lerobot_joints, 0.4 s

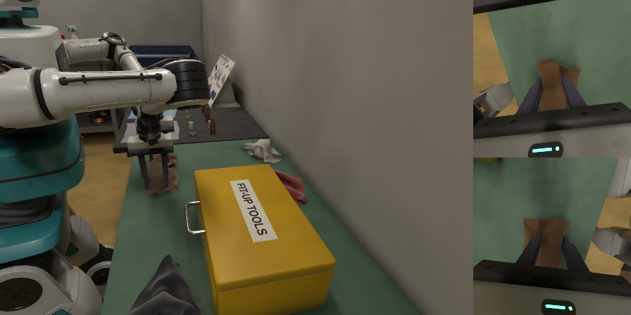R joints 92 4 -114 107 84 -68 26, 319 23 13, 1 -1 -100, -98 21 -1, 49. L joints 93 46 -117 121 -102 68 155, 363 189 14, 1 1 -100, 98 -21 1, 46. Torso joints 364. Base. Camera 215 -765 511, 40 79 -46, 90 -43 3
{"right_j1.pos": 91.7, "right_j2.pos": 4.4, "right_j3.pos": -113.5, "right_j4.pos": 106.9, "right_j5.pos": 84.2, "right_j6.pos": -68.0, "right_j7.pos": 25.5, "right_grip.pos": 39, "left_j1.pos": 92.9, "left_j2.pos": 45.7, "left_j3.pos": -117.3, "left_j4.pos": 120.7, "left_j5.pos": -102.3, "left_j6.pos": 67.9, "left_j7.pos": 155.2, "left_grip.pos": 36, "t1.pos": 363.9, "forward.pos": 0.0, "left.pos": 0.0, "turn_left.pos": 0.0}

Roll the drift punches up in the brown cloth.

{"right_j1.pos": 91.4, "right_j2.pos": 5.0, "right_j3.pos": -113.4, "right_j4.pos": 105.6, "right_j5.pos": 85.0, "right_j6.pos": -68.0, "right_j7.pos": 23.4, "right_grip.pos": 27, "left_j1.pos": 92.5, "left_j2.pos": 45.5, "left_j3.pos": -117.1, "left_j4.pos": 119.4, "left_j5.pos": -101.4, "left_j6.pos": 67.5, "left_j7.pos": 153.7, "left_grip.pos": 26, "t1.pos": 363.4, "forward.pos": -0.1, "left.pos": 0.0, "turn_left.pos": 0.0}
